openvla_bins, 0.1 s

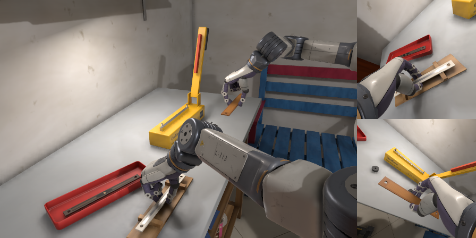R 200 -61 942, 3 91 41, -88 -17 44, 23, tips 15 26 124, 24 63 125, 6 63 125, -9 40 59, -20 39 54. L -40 195 660, 3 91 42, 92 14 -38, 13, tips 15 -30 124, 24 -57 126, 7 -59 125, -10 -40 59, -21 -38 54. Base. Camera 475, -3 -91 -41

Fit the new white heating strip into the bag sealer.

128 128 128 128 128 128 21 128 128 128 128 128 128 128 128 128 128 128 128 128 128 128 128 125 127 128 128 128 0 128 128 128 128 128 128 128 128 128 128 128 128 128 128 128 128 128 128
